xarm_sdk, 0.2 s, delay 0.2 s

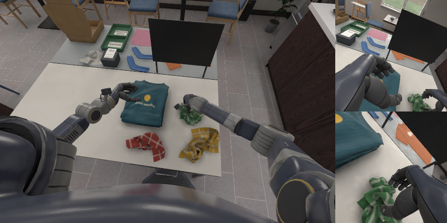R 553 -48 910, 0 0 -100, 96 27 0, 50, tips 15 14 124, 21 79 125, 4 80 125, -12 79 122, -27 82 109. L 469 215 1121, 35 -74 -57, -90 -43 0, 52, tips 15 -13 124, 21 -80 126, 4 -80 125, -12 -81 122, -28 -83 110. Base. Head 8 62. Camera 97 10 1681, 46 7 -88, 14 -99 0
right.set_servo_cartesian([553.0, -47.5, 909.8, -179.8, 0.1, 105.9])
right.set_gripper_position(444)
right.move_thumb(15.2, 14.4, 124.5)
right.move_index(20.9, 79.2, 125.1)
right.move_middle(4.0, 79.8, 125.4)
right.move_ring(-12.0, 79.3, 122.0)
right.move_little(-27.4, 81.6, 108.9)
left.set_servo_cartesian([469.2, 215.0, 1120.7, -179.8, -55.4, -64.8])
left.set_gripper_position(462)
left.move_thumb(14.8, -13.2, 124.3)
left.move_index(21.5, -80.3, 125.6)
left.move_middle(3.8, -80.5, 125.4)
left.move_ring(-12.4, -80.8, 121.5)
left.move_little(-28.1, -83.0, 109.7)
base.move(0.0, 0.0, 0.0)
head.move(8.1, 61.9)

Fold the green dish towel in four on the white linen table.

right.set_servo_cartesian([552.4, -46.9, 883.2, -180.0, 0.1, 104.3])
right.set_gripper_position(401)
right.move_thumb(15.3, 16.1, 124.0)
right.move_index(20.9, 76.5, 125.1)
right.move_middle(4.0, 77.7, 125.3)
right.move_ring(-12.0, 78.1, 122.0)
right.move_little(-27.4, 80.6, 108.9)
left.set_gripper_position(466)
left.move_thumb(14.9, -12.8, 124.3)
left.move_index(21.4, -80.5, 125.6)
left.move_middle(3.9, -79.7, 125.3)
left.move_ring(-12.4, -81.0, 121.6)
left.move_little(-27.9, -82.2, 109.6)
base.move(0.0, 0.1, 0.0)
